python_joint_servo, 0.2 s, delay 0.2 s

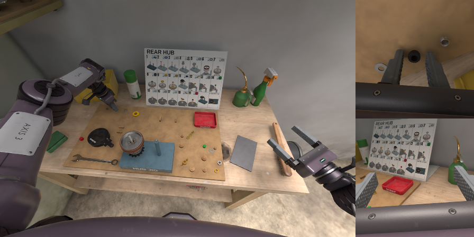R joints 37 107 -100 124 54 24 -109, 414 -333 214, 86 51 0, 51 -86 0, 110. L joints 85 25 -129 24 -56 38 69, 663 412 31, 12 -8 -99, 56 83 0, 31. Torso joints 797. Base. Camera 132 5 622, 63 5 -78, 8 -100 0
right.servo_j([0.653, 1.864, -1.749, 2.173, 0.936, 0.410, -1.898])
right.gripper.move(0.110)
left.servo_j([1.490, 0.445, -2.257, 0.411, -0.980, 0.672, 1.204])
left.gripper.move(0.031)
torso.move(0.797)
base.move(0.000, 0.000, 0.000)

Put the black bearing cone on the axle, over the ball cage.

left.servo_j([1.488, 0.443, -2.258, 0.410, -0.980, 0.671, 1.205])
left.gripper.move(0.010)
